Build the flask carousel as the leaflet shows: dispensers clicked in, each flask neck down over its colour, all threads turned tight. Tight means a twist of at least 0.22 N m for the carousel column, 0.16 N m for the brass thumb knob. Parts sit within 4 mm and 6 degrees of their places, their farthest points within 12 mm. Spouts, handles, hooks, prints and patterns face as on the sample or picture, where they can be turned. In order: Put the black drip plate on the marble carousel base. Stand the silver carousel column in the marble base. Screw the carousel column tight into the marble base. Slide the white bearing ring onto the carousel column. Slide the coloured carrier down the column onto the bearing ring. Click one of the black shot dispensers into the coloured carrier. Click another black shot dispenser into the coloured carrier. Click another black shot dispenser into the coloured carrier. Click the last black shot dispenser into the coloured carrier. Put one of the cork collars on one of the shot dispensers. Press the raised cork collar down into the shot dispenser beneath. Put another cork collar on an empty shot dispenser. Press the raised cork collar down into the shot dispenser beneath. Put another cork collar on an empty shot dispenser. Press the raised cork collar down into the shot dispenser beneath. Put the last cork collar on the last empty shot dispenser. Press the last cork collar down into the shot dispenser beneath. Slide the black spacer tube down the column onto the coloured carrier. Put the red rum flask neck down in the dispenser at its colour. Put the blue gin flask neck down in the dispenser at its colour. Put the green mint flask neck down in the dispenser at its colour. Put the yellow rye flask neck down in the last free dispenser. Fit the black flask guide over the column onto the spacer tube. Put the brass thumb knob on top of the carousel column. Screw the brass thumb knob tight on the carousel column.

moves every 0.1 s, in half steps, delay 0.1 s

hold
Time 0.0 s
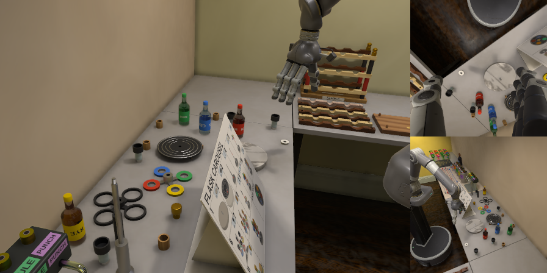C528 R585594517500600500422500437152t500408676i530590678m500590678r470590678e619472441

Rt500498499i500503499m500503499r500503499
Rt500490494i500510495m500510495r500510495
Rt500481487i500520488m500520488r500520488
Rt500476482i500524484m500524484r500524484
Rt500480484i500519486m500519486r500519486
hold
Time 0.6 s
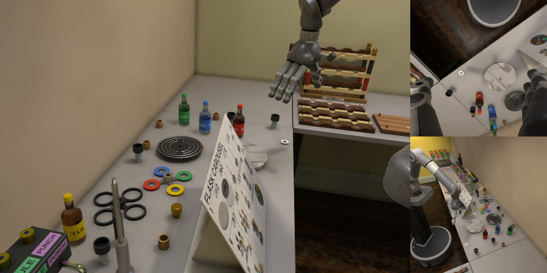C528 R585594517500600500422500437152t500386661i530614663m500614663r470614663e619472441

Rt500494495
hold
Ri500501499m500501499r500501499
B500500494
B500500480
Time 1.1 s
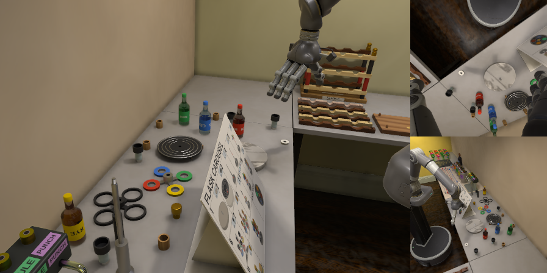C528 R585594517500600500422500438152t500380656i530617661m500617661r470617661e619472441

R502500501 B500500463
B500500449
R504500501 B500500441
B500500441
B500500450
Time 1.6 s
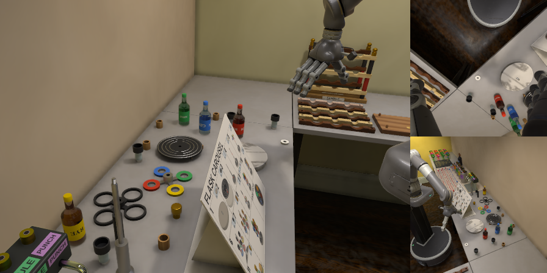C528 R610594526500600500412500452152t500380656i530617661m500617661r470617661e628472445

B500500464
B500500483
R496500500 B504500496
B515500501
B528500501
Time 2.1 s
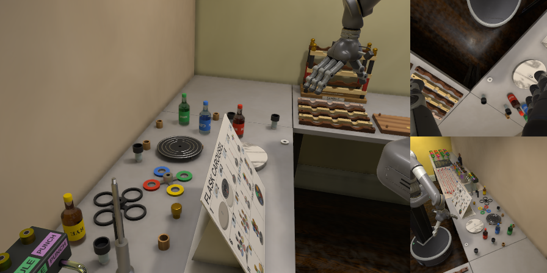C528 R622594530500600500408500460152t500380656i530617661m500617661r470617661e636472447

B540500501
B549500501
B556500500
B560500500
B561500500
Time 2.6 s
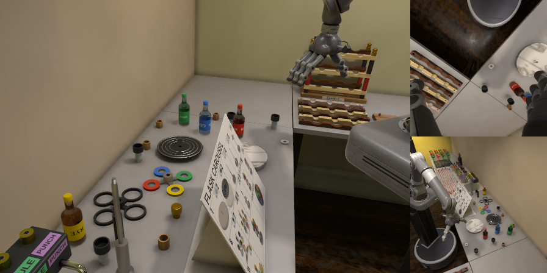C528 R610594557500600500409500460152t500380656i530617661m500617661r470617661e623472474

B559500500
B554500500
B547500500
R501498498 B537500500
B525500500
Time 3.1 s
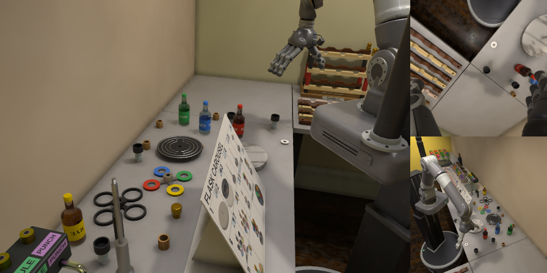C528 R598594583500600500409500460152t500380656i530617661m500617661r470617661e612473500

B512500500
hold
hold
hold
hold
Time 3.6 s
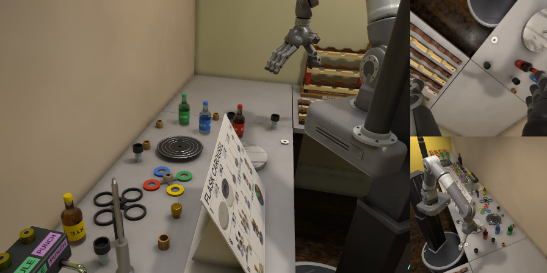C528 R598594586500600500409500460152t500380656i530617661m500617661r470617661e611472503

hold
hold
R492492494t500502502i500499501m500499501r500499501
R479484489500502500500t500506505i500497502m500497502r500497502
R459482474500508500500t500504503i500498501m500498501r500498501
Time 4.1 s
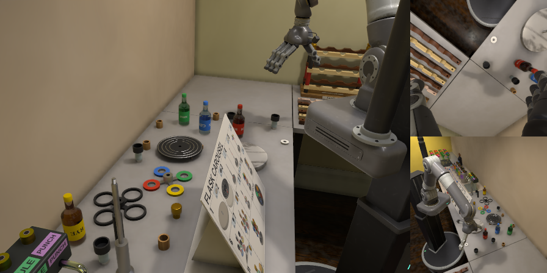C528 R595592585500600500408500460152t500382658i530616662m500616662r470616662e610472501

R438484461500516500500t500508506i500496503m500496503r500496503
R420486454500528500500t500499500i500500499m500500499r500500499
R408492446500542500500t500498499i500501499m500501499r500501499
R402498444500554500500
R400506443500560500500
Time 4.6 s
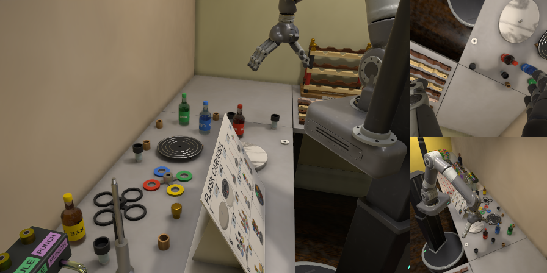C528 R573590571500600501400500493152t500384659i530614662m500614662r470614662e602468493

R399510445500562500500
R399516447500562500500
R399520447499562502500
R399524447499562502500
R402530449502562501500
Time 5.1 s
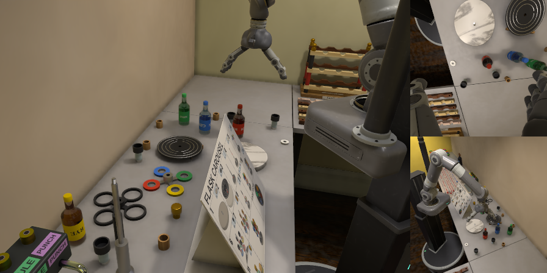C528 R545594556501600500414501551152t500383659i530615662m500615662r470615662e590469488

R402534450502562501500
R401538450501562503500
R404542456501562503500
R406548456501562503500e426534485
R407552457501562503500
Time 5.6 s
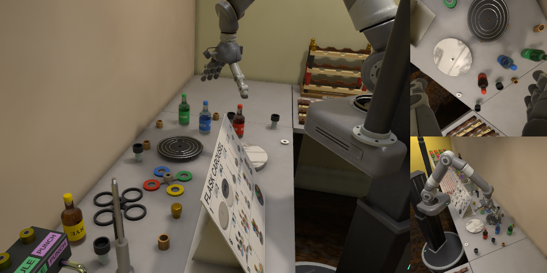C528 R520604544501600501453500588152t500383659i530615662m500615662r470615662e575475486

R409558458502562501500
R412564461502562501500
R416570463501562503500
R421574467503560503500
R428580470503556503500
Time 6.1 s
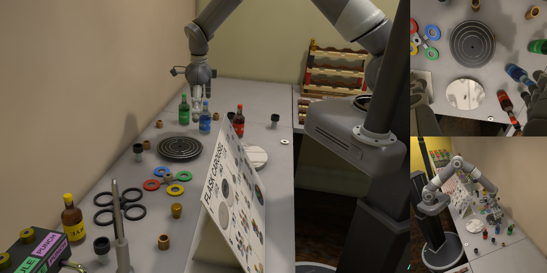C528 R493624532502600501518498598152t500383659i530615662m500615662r470615662e549493480

R437586474501548503500
R451586482501532503500
R467576491501516503500
R484554496501506503500
R496534500501502503500
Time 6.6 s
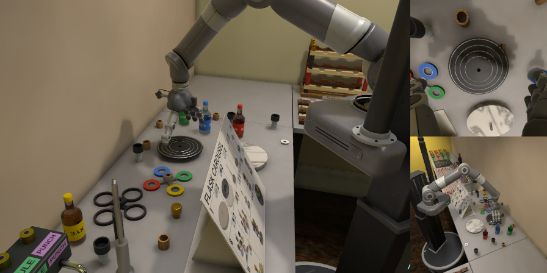C528 R481645527502600501544498590152t500383659i530615662m500615662r470615662e536511478

R499516502
hold
hold
R502498501
hold
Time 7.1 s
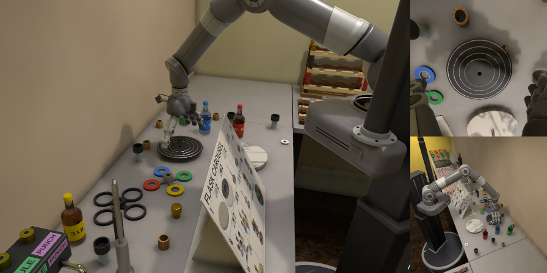C528 R481648528501600502544498590152t500383659i530615662m500615662r470615662e536512479

hold
R499512502
R497526503
R496538505
R496542505
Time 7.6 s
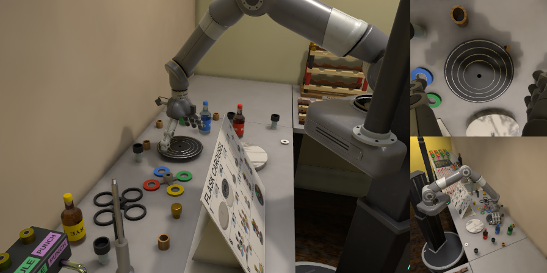C528 R480651528501600502544498590152t500383659i530615662m500615662r470615662e535514479

R499536502
R500526500
R500514500
hold
hold
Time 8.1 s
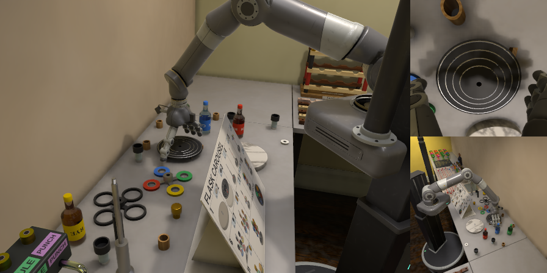C528 R480659529501600502544498590152t500383659i530615662m500615662r470615662e533521481

hold
Rt500510508i500491506m500491506r500491506
R500500500500498500500t500514511i500487509m500487509r500487509
Rt500514510
Rt500514510i500488509m500488509r500488509
Rt500513508i500488507m500488507r500488507
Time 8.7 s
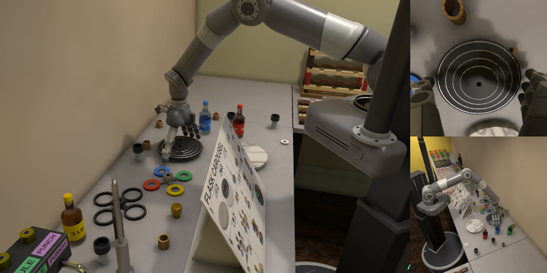C528 R480659529501600502543498590152t500397670i530602671m500602671r470602671e533521481

Rt500513506i500487507m500487507r500487507
Rt500504502i500499500m500498501r500499500
Rt500510505i500499501m500494503r500498501
Rt500518508i500495502m500490504r500494502
R502494501t500524509i500490504m500486506r500490504
R502488501t500522508r500489504
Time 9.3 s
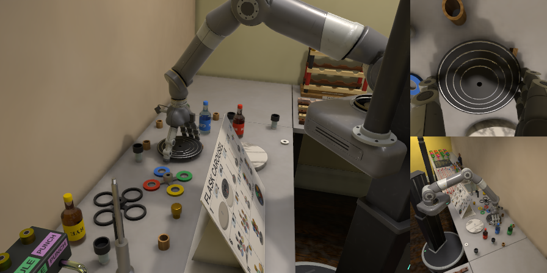C528 R480659529501600502543498590152t500403673i530595676m500599674r470595675e533520481

R500476500m500485506
R503466499
R509458499500504500500
R518456499500510500500
R529458497500520500500
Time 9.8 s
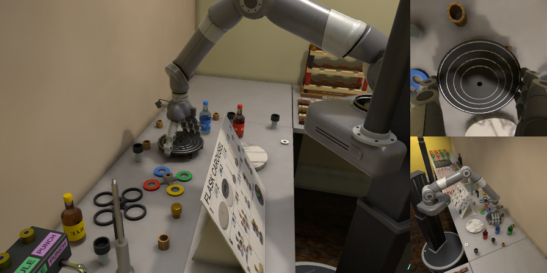C528 R481652529501600502544498590152t500403674i530595676m500599674r470595675e535515480

R538462496498530499500
R548466494498538499500
R555468493500544500500
R565470490500550500500
R573472487498556499500
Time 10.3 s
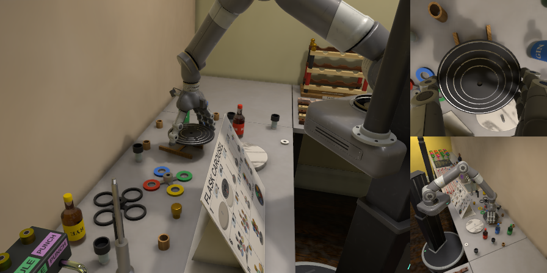C528 R494641527500600501573499568152t500403674i530595676m500599674r470595675e541500474

R580478485498560499500
R582486484501560498500
R583494483501560498500
R580498484499558497500
R575502486499552497500
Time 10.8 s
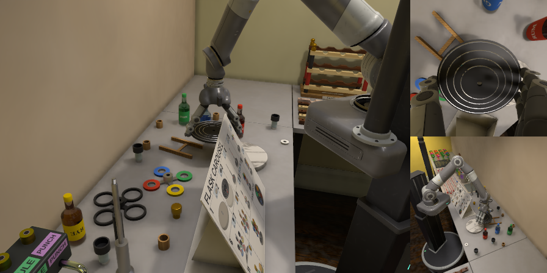C528 R517637522501600500599499516152t500403674i530595676m500599674r470595675e547491468

R569506485501548498500
R558510485501542498500t500520507m500484506r500489504
R550512488499534497500
R545514491499524497500
R543514490501516498500
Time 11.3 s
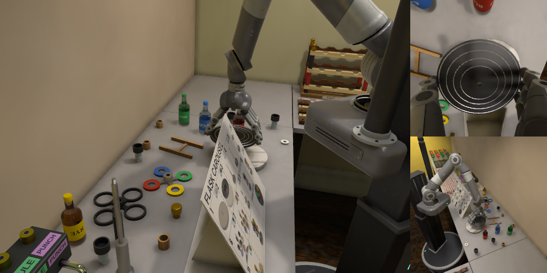C528 R534640519502600499597498475152t500403673i530594676m500598674r470595675e549488467

R532514492500508500500
R520518493500504500500
R512524498
R503528499
R500522500
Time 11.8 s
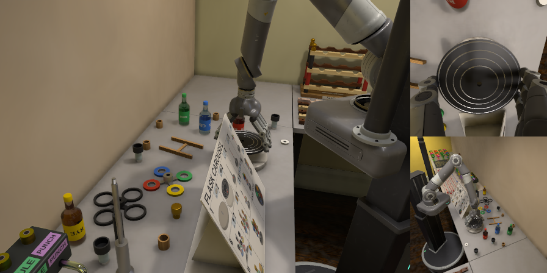C528 R540645517502600500595498469152t500403673i530594676m500598674r470594675e549489470

R499514502
R500506500
hold
hold
hold
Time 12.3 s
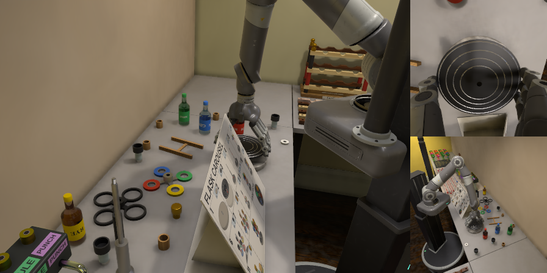C528 R540649517502600500595498469152t500403673i530594676m500598674r470594675e547492473

R500502500
R500506500
R500508500
R500508500
R502508501
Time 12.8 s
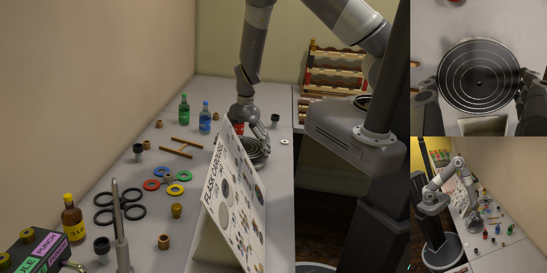C528 R540650517502600500595498469152t500403673i530594676m500598674r470594675e547493473

R502508501
R500508500
R500508500t500519507
R500508500
R500508500
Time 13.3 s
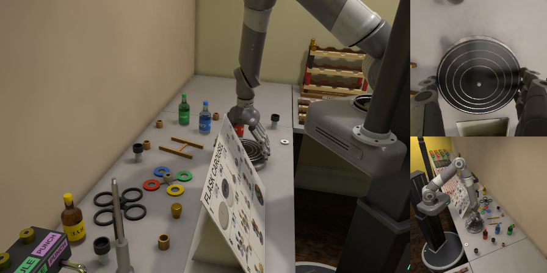C528 R540653517502600500595498469152t500403673i530594676m500598674r470594675e546495475

R500506500
R500506500
hold
hold
hold
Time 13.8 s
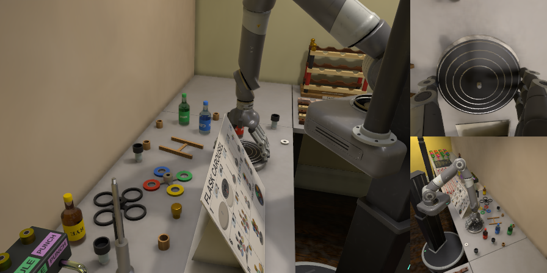C528 R540655518502600500595498469152t500402673i530594676m500598674r470594675e545496476

Rt500516507i500494503m500488505r500491504
R500500500t500506503i500498501m500495502r500497502
Rt500499500i500501500m500501500r500501500
Rt500498499i500502499m500502499r500502499
Rt500498498i500503497m500503497r500503497
Rt500495496i500507495m500505496r500506495
R500494500t500486490i500515489m500513490r500515489
R500486500t500486490i500515490r500514491
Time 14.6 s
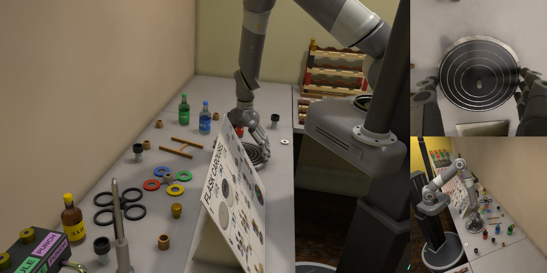C528 R540655518502600500595498469152t500398670i530599672m500602671r470599672e545496476

R501476498r500511493
R503468499
R502472501i500502498
R500482500
hold
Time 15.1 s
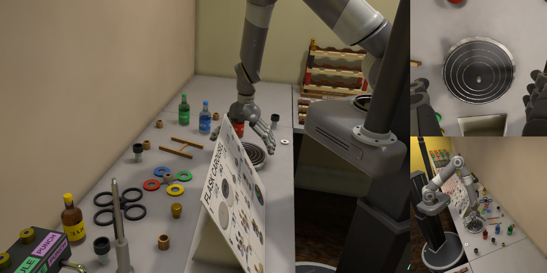C528 R540648517502600500595498469152t500386661i530612664m500612663r470612664e548492472

hold
R500500500
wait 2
Rt500503502i500503499m500497502r500503499
Rt500509508i500506498m500490508r500507497
Rt500517512i500510495m500483512r500509496
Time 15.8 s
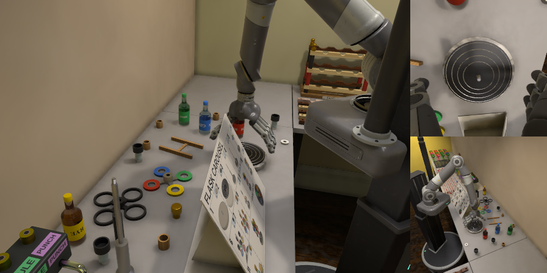C528 R540647517502600500595498469152t500388663i530615662m500609666r470616662e548491472

Rt500519512i500505498m500482512r500509495
Rt500515509m500487508
Ri500502499
Rm500497502
Ri500503498
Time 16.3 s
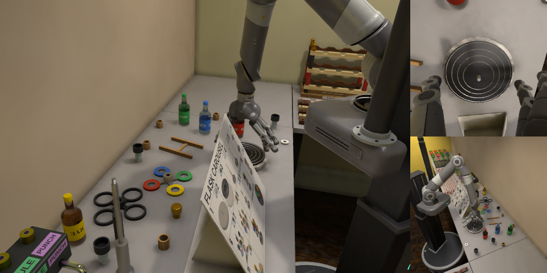C528 R540647517502600500595498469152t500406675i530622659m500592677r470625657e548491472

R500498500t500505500m500495500
R498486499t500512500i500501499m500487500
R497470497500498500500t500511500
R489448489500492500500t500510500m500489500
R480430481498484499500t500508500m500489500
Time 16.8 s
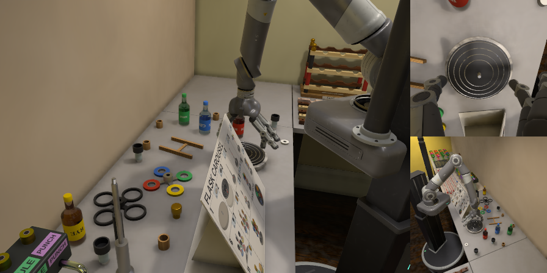C528 R538641516502600500596498472134t500419676i530624657m500577678r470625657e551487467

R464420466498470499500t500507500m500489500
R451418451500456500500t500506499m500489500
R446426443499444502500t500506499m500489500
R444436438499438502500t500507499m500489500
R441446434499436502500t500508500m500489500
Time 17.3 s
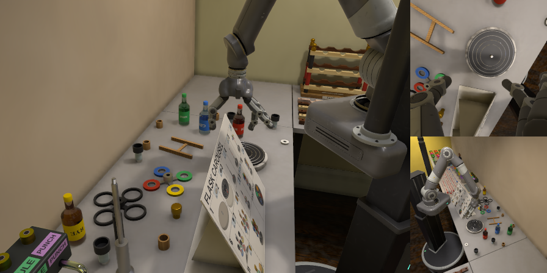C528 R527621505501600500600499510110t500428676i530624657m500562678r470625657e561476455

R439450429499436502500t500509500m500488500
R440456425499436502500t500509500m500488500
R441460423499436502500t500509500m500488500
R442464422499436502500t500509500m500488500
R442468422501438503500t500510500m500488500
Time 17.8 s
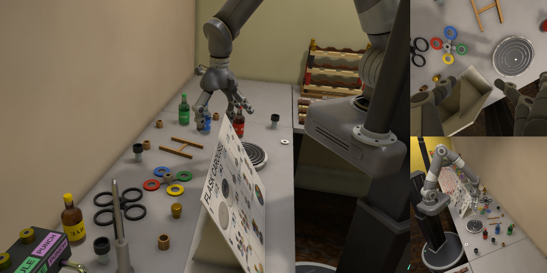C528 R510609484499600500575500566081t500440676i530624657m500544678r470625657e570470447

R442472420501438503500t500510500m500488500
R443474418501438503500t500510500m500489500
R445476414502438501500t500512500m500494500
R447480415502438501500t500512500m500496500
R447482413499436502500t500512500
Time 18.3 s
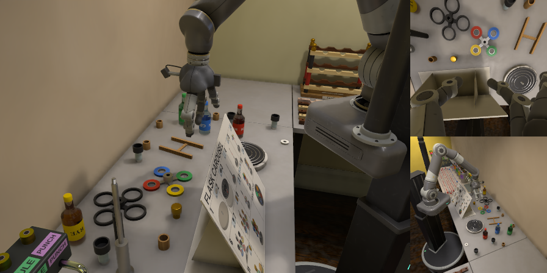C528 R493601459497600502517499599049t500456676i530624657m500529678r470625657e571470442

R448484411499436502500t500512500
R451486410501438503500t500502499m500496499
R451488408503438503500t500507498i500496504m500488496r500497502
R451488408503438503500t500503500i500501500m500499500r500499500e478520474
R454492407502438501500t500508499i500497502m500492498r500498502e475522472
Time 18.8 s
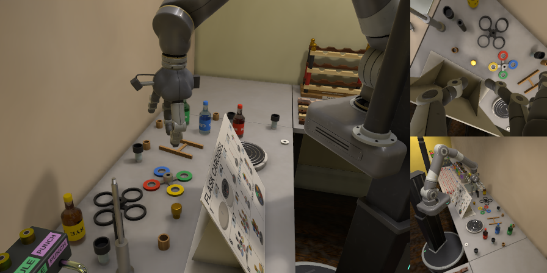C528 R479597433495600501456497590030t500467675i530623658m500521676r470622659e565474436

R457494406504436502500t500501501i500501499m500507502r500502498
R459496407504436502500t500502500i500503497
R461500406504438502500i500503497
R460502403504438502500t500501500i500505496r500505496
R462504398503444503500r500505496
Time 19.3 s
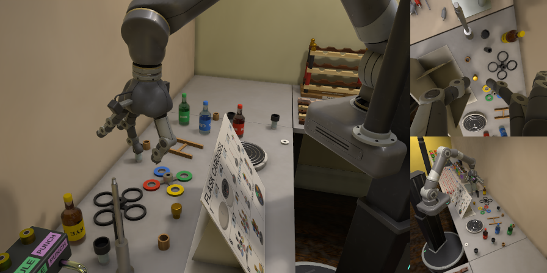C528 R467596407494600502412494547034t500470675i530621661m500527678r470620661e557483429

R465506397501452503500
R470510405502466501500
R475514418502480501500
R485514442499490502500i500502498
R495510465
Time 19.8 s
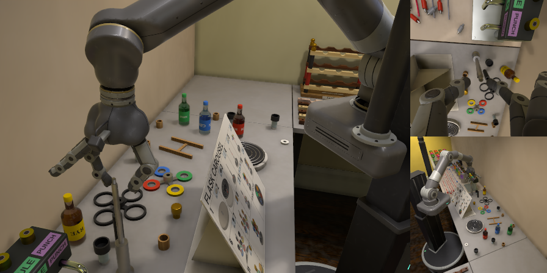C528 R459599383493600502402493519034t500470675i530624658m500527678r470625657e549495419

R498504488
hold
hold
hold
hold
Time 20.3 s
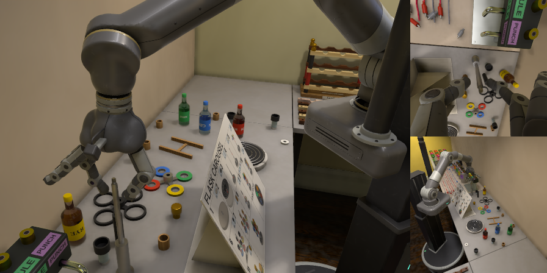C528 R459600381492600501402492520034t500470675i530623659m500527678r470625657e549495418

hold
R498512499
R499526497
R497538497
R496542498500498500500
R498536499
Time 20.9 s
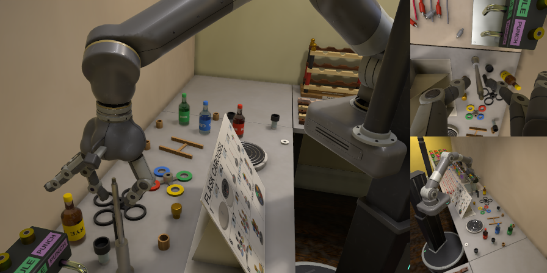C528 R459605381492600501402492520034t500470675i530623659m500527678r470625657e547498418

R500528500
R502514501
hold
hold
hold
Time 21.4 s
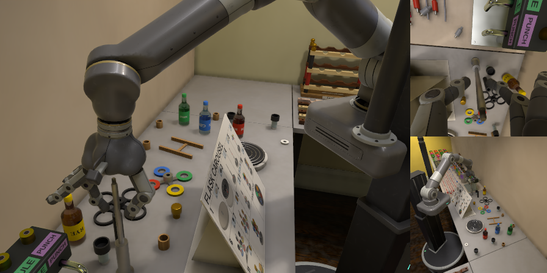C528 R458611381492600501402492519034t500470675i530623659m500527678r470625657e545501417

hold
Rt500504500i500502498m500495500
hold
Rt500504500m500495500
Rt500504500m500495500
Rt500504500m500495500
Rt500504501m500495500
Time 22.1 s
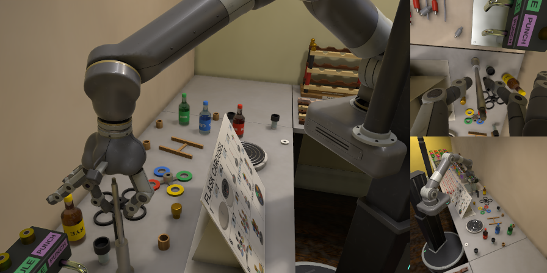C528 R458611381492600501402492519024t500474675i530622659m500522678r470625657e545500417

Rt500504501m500495500
Rt500504500m500495500
Rt500505500m500495500
Rt500506500m500495500
Rt500505500m500499500
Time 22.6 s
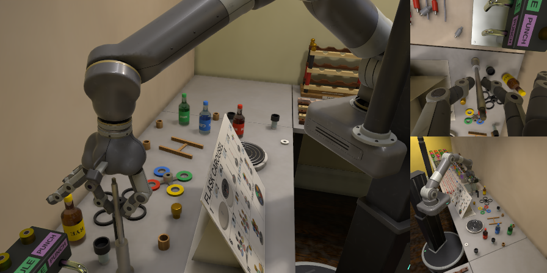C528 R458611381492600501402492519011t500480676i530622659m500515678r470625657e545500417

R500500500t500504498i500502498m500492497
Rt500519491i500499500m500468483r500497503
Rt500533480i500496503m500450464r500493506
Rt500539475i500494505m500444455r500492506
Ri500494504r500492506
